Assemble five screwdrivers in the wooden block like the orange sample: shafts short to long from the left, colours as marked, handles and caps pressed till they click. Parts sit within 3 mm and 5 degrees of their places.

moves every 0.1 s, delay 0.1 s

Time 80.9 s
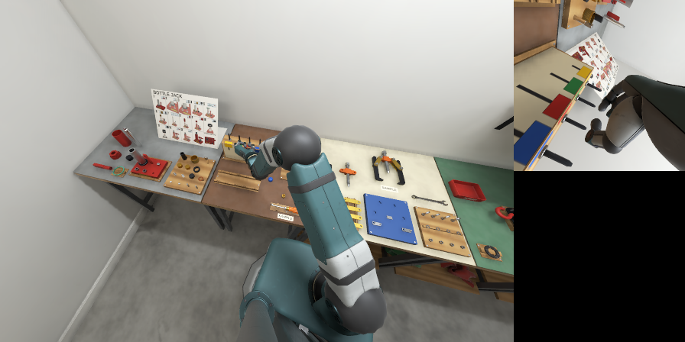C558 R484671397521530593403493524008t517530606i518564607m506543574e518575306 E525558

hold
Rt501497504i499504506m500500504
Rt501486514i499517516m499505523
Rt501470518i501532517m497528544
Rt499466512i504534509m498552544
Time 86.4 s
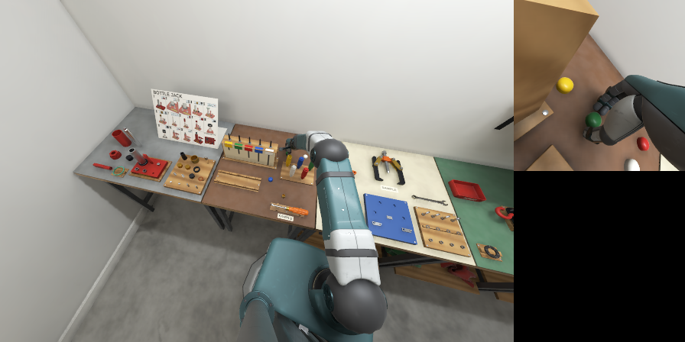C558 R546716416500600495501505600034t515522625i521571625m504572625e549604324 E525558

Ri500495500m500495500
Rt500505500i500495500m500495500
Rt500505500i500495500m500495500
Rt500500499i500494500m500495500
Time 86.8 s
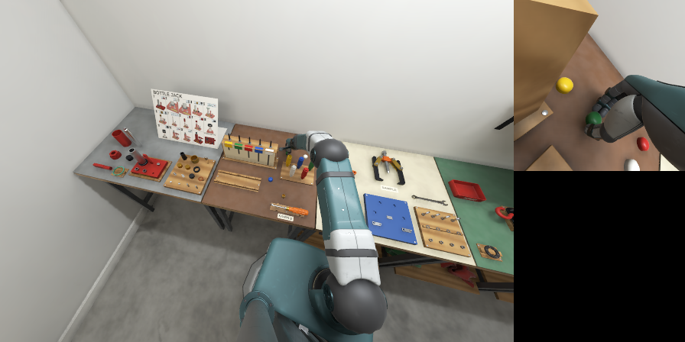C558 R546715416500600495501505600023t515528625i521567626m504566625e549604324 E525558

R500501499t500504498i500497499m500500499
Rt501508498i500496499m500499499
Rt501511497i500496498
Rt501510498m500498499
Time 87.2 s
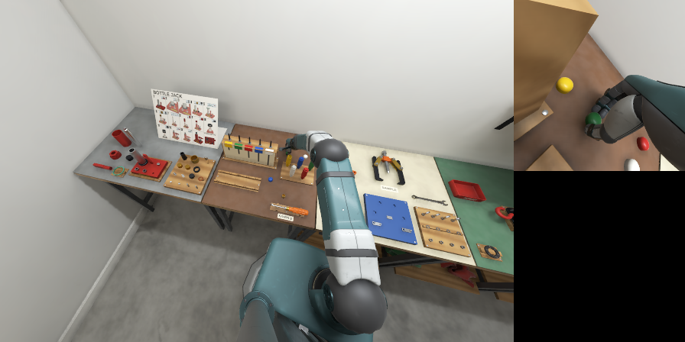C558 R546716416500600495501505600021t515528624i521564626m504565625e549604324 E525558

Ri500495498m500497499
hold
hold
R500488500
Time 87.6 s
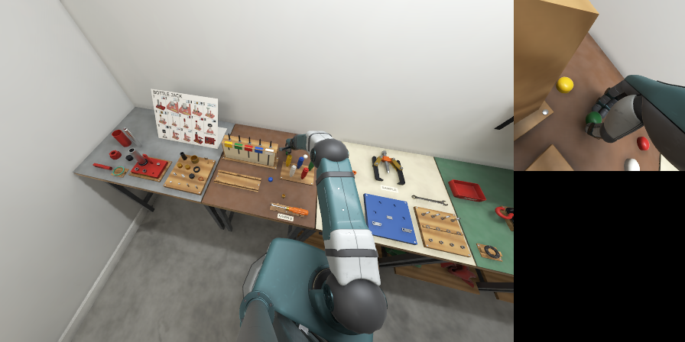C558 R546716416500600495501505600020t515529624i521565625m504565625e549604324 E525558

R501476499
R507466493500501500500
R513461486500502500500
R518461480500503500500
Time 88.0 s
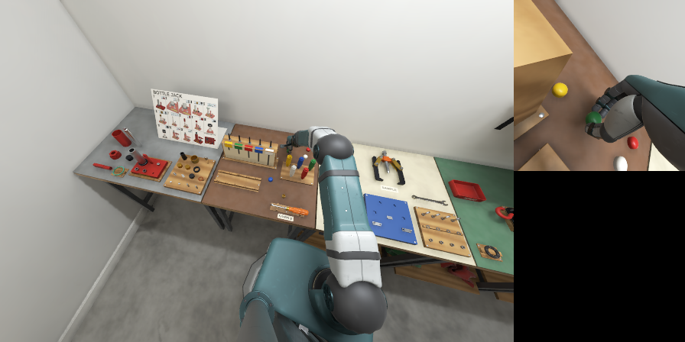C558 R548707415500600495501505600020t515529624i521565625m504565625e550595322 E525558

R522464475500504500500
R524467473499505500500
R526470471499505500500
R527472471499505500500
